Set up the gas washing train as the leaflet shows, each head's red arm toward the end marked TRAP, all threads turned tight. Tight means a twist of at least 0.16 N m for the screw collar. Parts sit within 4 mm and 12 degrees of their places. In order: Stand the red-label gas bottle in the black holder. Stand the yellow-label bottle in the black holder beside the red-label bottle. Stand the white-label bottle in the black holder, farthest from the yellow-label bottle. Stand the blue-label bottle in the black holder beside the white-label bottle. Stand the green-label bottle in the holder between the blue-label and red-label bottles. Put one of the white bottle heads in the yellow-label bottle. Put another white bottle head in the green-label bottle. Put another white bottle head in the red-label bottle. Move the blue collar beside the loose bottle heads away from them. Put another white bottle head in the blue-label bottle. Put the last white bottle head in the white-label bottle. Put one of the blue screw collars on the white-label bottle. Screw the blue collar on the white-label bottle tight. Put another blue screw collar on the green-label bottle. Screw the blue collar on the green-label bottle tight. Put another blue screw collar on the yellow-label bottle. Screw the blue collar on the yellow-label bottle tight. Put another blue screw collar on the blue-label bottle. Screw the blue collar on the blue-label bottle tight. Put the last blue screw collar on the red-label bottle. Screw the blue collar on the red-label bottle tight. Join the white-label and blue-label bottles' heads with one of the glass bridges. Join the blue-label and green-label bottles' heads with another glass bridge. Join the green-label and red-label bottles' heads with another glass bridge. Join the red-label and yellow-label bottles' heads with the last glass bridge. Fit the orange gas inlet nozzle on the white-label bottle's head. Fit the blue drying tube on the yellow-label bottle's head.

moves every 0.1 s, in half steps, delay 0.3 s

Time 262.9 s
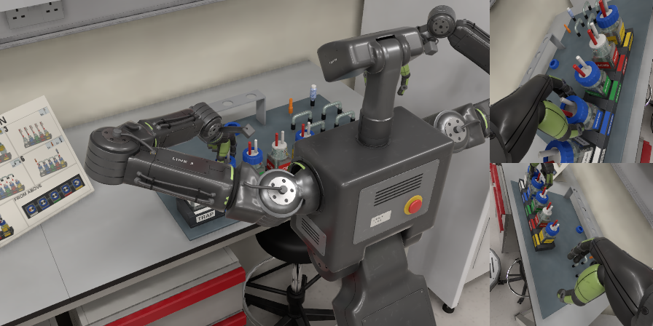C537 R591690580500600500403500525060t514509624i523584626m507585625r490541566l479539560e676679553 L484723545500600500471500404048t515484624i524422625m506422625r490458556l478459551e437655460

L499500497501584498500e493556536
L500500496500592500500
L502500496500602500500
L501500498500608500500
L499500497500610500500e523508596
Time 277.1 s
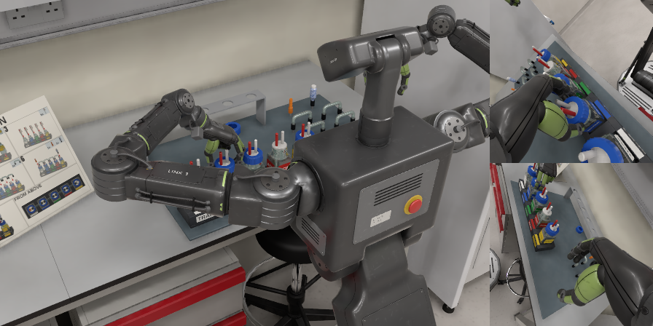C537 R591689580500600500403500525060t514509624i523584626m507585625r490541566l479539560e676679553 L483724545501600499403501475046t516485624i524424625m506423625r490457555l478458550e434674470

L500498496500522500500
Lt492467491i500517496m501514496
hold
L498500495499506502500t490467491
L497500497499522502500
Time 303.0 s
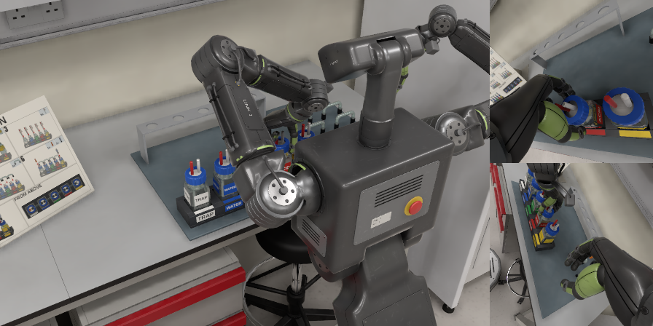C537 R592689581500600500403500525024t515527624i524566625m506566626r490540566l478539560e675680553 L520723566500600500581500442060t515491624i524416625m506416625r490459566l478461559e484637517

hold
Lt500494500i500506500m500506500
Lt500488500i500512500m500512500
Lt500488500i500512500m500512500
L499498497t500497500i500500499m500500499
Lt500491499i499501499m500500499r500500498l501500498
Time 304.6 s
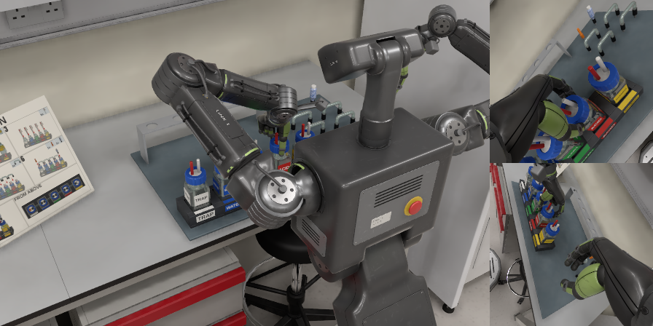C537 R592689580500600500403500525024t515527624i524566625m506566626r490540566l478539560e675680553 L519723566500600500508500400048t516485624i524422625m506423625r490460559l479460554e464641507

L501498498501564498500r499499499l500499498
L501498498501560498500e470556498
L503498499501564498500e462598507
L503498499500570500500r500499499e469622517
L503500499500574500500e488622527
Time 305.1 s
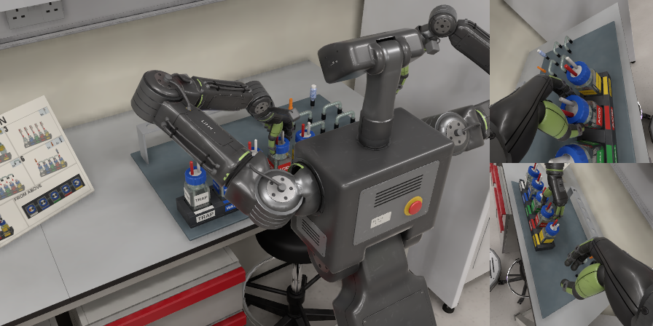C537 R592689581500600500403500525024t515527624i524566625m506566626r490540566l478539560e676680553 L520723567499600500443500418048t515485624i524422625m506423625r490458557l478459552e454647499

L503500499502580501500e508614536
L503500499502594501500
L503500499500606500500
L503500497500612500500
L503500497500614500500e579496574
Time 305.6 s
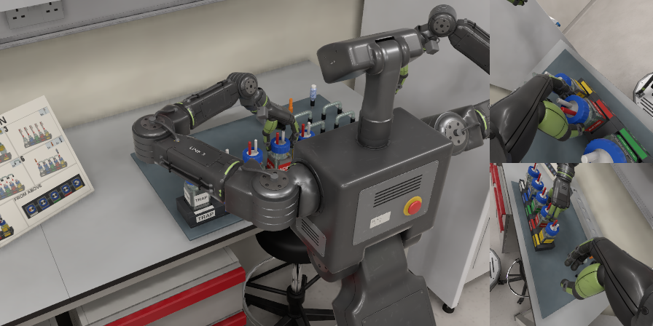C537 R592689581500600500403500525024t515527624i524566625m506566626r490540566l478539560e676680553 L520723567499600501404499474048t515485624i524422625m506423625r490457556l478458551e448677505

L503500497500616500500
L502498495501616503500e591478562
L501500494501614503500e588450552
L500500496501614503500e584448542
L498498495501616503500e577446530
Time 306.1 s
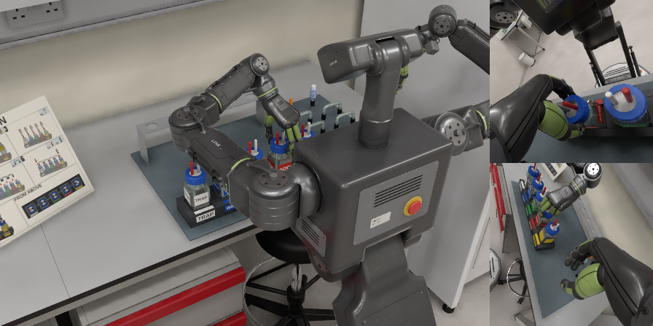C537 R592689581500600500403500525024t515527624i524566625m506566626r490540566l478539560e676680553 L521723567502600501430501571047t516485624i524422625m506423625r490457556l478458551e466682522

L496498494500596504500e560448518
L497498497500554504500
L497498497t498484498i499508499m500506499
hold
hold
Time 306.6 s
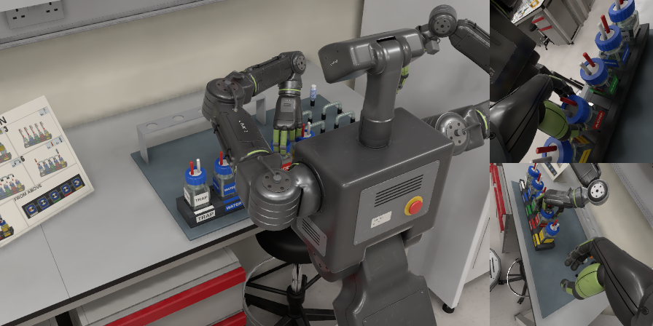C537 R592689581500600500403500525024t515527624i524566625m506566626r490540566l478539560e676680553 L521724566502600500517500599048t516485624i524422625m506423625r490457556l478458551e485669531

hold
hold
hold
L502498496
hold
Lt501485497
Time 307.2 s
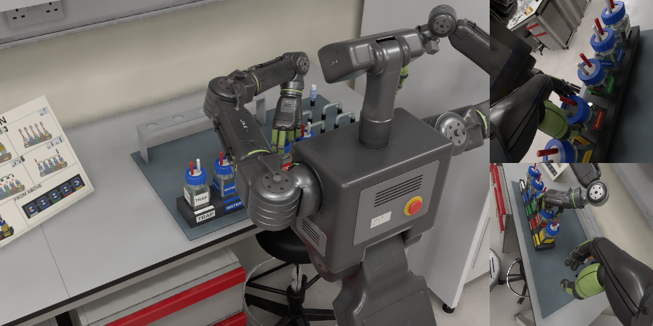C537 R592689581500600500403500525024t515527624i524566625m506566626r490540566l478539560e676680553 L521724566501600500520500598048t515485625i524422625m506423625r490457556l478458551e486668532

hold
Lt501487498i499507499m500505499
Lt500495500i500503500m500502500
Lt500501500i500499500m500499500
Lt500503500i500497500m500497500
L499498497t500504500i500495500m500495500
Lt500505500i500494500m500494500r500500503l500501503
Lt500503500i500497500r500501504
Lr500502507l501502506
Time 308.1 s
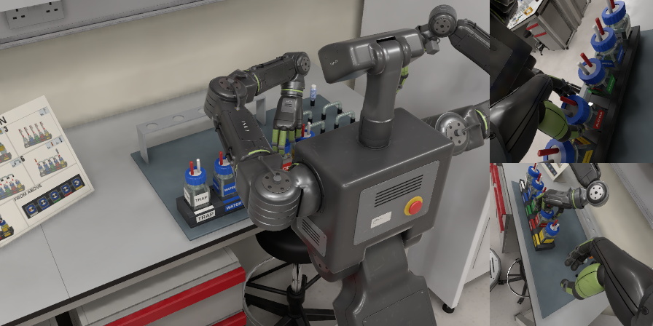C537 R592689581500600500403500525024t515527624i524566625m506566626r490540566l478539560e676680553 L521724566501600500520500598052t515487624i524419625m506421626r490457556l478458551e486668532

L497498497500496500500
L499494497502462501500r500499503l500500503
L499492497502416501500r500500502l500500502
L497490497501392498500r500500502l500500502
L495490496501388498500
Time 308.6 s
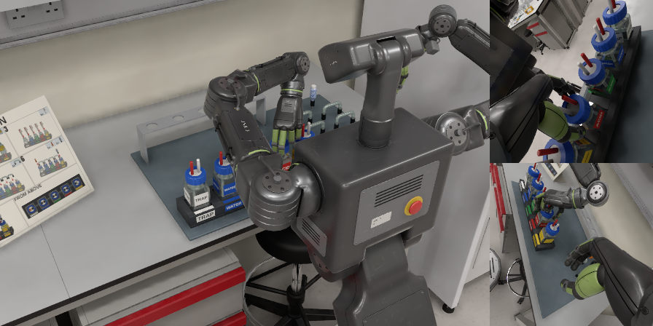C537 R592689581500600500403500525024t515527624i524566625m506566626r490540566l478539560e676680553 L521723566500600500516500599061t515491624i524415625m506415626r490459563l479461557e486668532

L498490495500386500500r500501501e420498454
L500490496501386498500r500501501e418488444
L502490496501386498500e420480434
L500492496501386498500e427472428
L499494497501388498500e438462427
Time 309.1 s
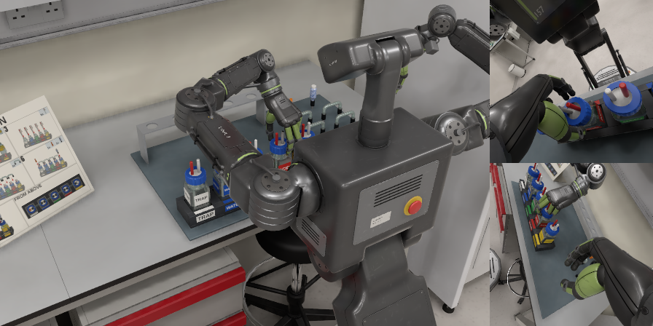C537 R592689581500600500403500525024t515527624i524566625m506566626r490540566l478539560e676680553 L521721566499600501425499566061t515491624i524415625m506415626r490459565l478461559e469671524

L497494497501390498500
L498496495501402498500e479430443
L500496496503416499500
L501496498502424501500
L500498496500442500500e547406483
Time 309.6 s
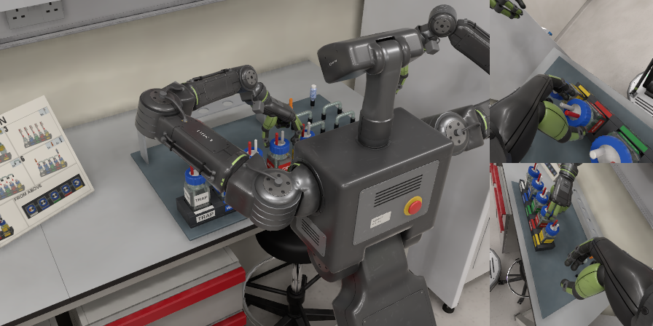C537 R592689580500600500403500525024t515527624i524566625m506566626r490540566l478539560e676680553 L521720566500600500405500468061t515491624i524416625m506415626r490460566l478461559e452661505

L498498495501466498500
L497498497500480500500
L496498498500484500500
L499500497502484501500
L500498496502484501500
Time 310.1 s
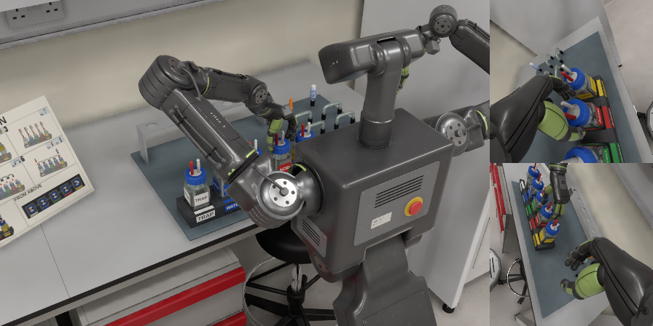C537 R592689581500600500403500525024t515527624i524566625m506566626r490540566l478539560e676680553 L521720566500600500434501425061t515491624i524416625m506415626r490460566l478461559e459639498

L500498496500486500500
L499498497500486500500
L499498497500484500500
L499498497500484500500
L499498497500484500500
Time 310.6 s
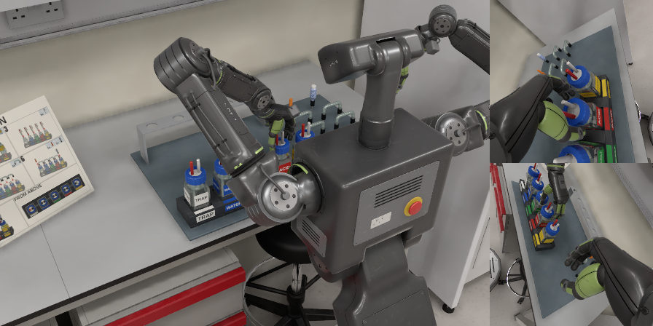C537 R592689581500600500403500525024t515527624i524566625m506566626r490540566l478539560e675680553 L521720566500600500446501416061t515491624i524416625m506415626r490460566l478461559e468629498

L497498497500484500500
L499500493497484501500
L500502491497486501500e512496503
L500500496499478502500e455522504
L497498503504454502500
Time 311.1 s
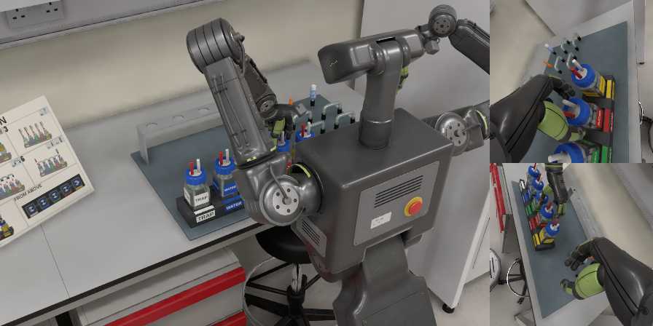C537 R592689581500600500403500525024t515527624i524566625m506566626r490540566l478539560e675680553 L521720566501600500459500409061t515491624i524416625m506415626r490460566l478461559e484619498

L494498504504436500500m500501500
L499500502503428499500
L504502502502414501500e526516540
L504504500501398503500e512544562
L501504498502390501500e499574576
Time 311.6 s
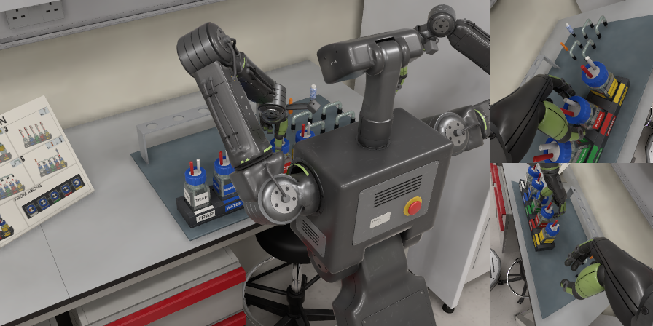C537 R592689581500600500403500525024t515527624i524566625m506566626r490540566l478539560e675680553 L520721566500600500497500400061t515491624i524416625m506415626r490460566l478461559e480622499

L497506497500394500500e515572575
L495504496500430500500
L500500496499472502500
hold
hold
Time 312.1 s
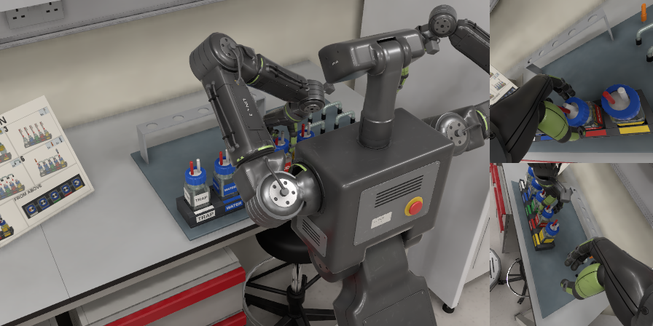C537 R592689581500600500403500525024t515527624i524566625m506566626r490540566l478539560e675680553 L521722567500600501578500437061t515491624i524416625m506416626r490460566l478461559e483634515

Lt500495500i500505500m500505500
Lt500488500i500512500m500512500
Lt500488500i500512500m500512500
Lt500498500i499500500m500501499
Lt501487498i499503499m500504498r500500498l500500499
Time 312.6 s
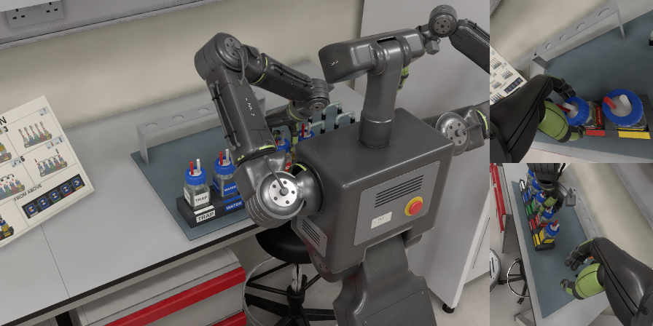C537 R592689580500600500403500525024t515527624i524566625m506566626r490540566l478539560e675680553 L521722566499600501581501442055t515489624i524418626m506419626r490460566l478461559e486635517

Lt502474495i499509498m500510496r500500497l500500497
L500500496501506498500t502469493i499514498m500514496l501500497
L499500497501544498500t502471493i499514498r500500497
L499500497499588497500t502469492i498517497m499518495r500500497l501499498
L498500495499608497500l500499498
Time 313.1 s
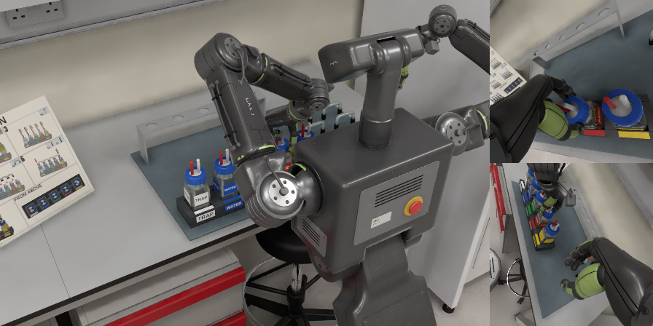C537 R592689581500600500403500525024t515527624i524566625m506566626r490540566l478539560e675680553 L521722566500600501581501441047t515484624i524422625m506422625r490460564l478460557e486635517

L498500495501612498500r500500497l500500498e408522446
L501500494501600498500l500500498
L502500495501584498500r500499497l500499498
L502502495498576499500e472504470
L500500496498568499500
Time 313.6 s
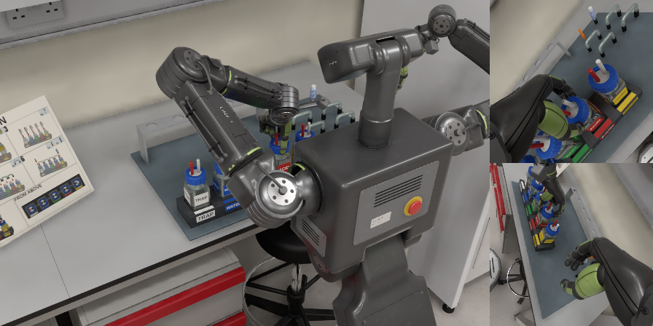C537 R592689580500600500403500525024t515527624i524566625m506566626r490540566l478539560e675680553 L520722566500600500510500401046t515484624i524422625m505422625r490460560l479460554e467638507

L500500496501562498500r500499499l500499498
L501500498501558498500e458560497
L501500498501558498500e446598504
L501500498501564498500r499499499e451622511
L501500498501570498500e468630519
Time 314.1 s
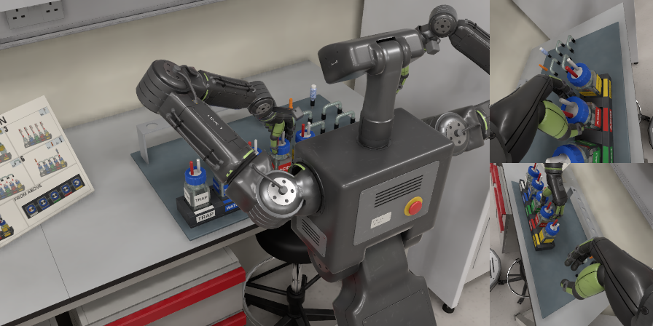C537 R592689581500600500403500525024t515527624i524566625m506566626r490540566l478539560e676680553 L521722566500600500447501415046t515484624i524423625m505422625r490459557l478458551e457641499

L501500498501574498500e490630528
L502500496500588500500t502467491m501516496r500499500e515618544
L502500496500604500500
L502500496498612499500
L503500497498616499500
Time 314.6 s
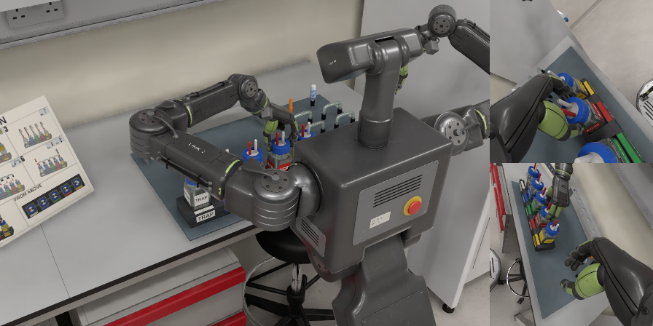C537 R592689580500600500403500525024t515527624i524566625m506566626r490540566l478539560e676680553 L520722566501600500407501463046t515484624i524423625m505423625r490458556l478458550e447672502

L502500496498616499500e583492574
L502500496498616499500
L501500494500616500500e591462560
L501500494500616500500e588440548
L498500495499616502500e584442537
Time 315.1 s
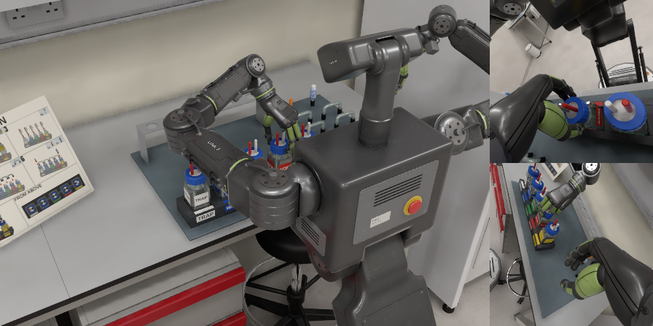C537 R592690581500600500403500525024t515527624i524566625m506566626r490540566l478539560e676680553 L520723566501600500422501562046t515484624i524423625m506423625r490457556l478458550e463682520

L500498496499612502500e578438526
L500498496498578504500t497467491e555452514
L498498495498534504500
Lt490467491m501513496
Lt488467491
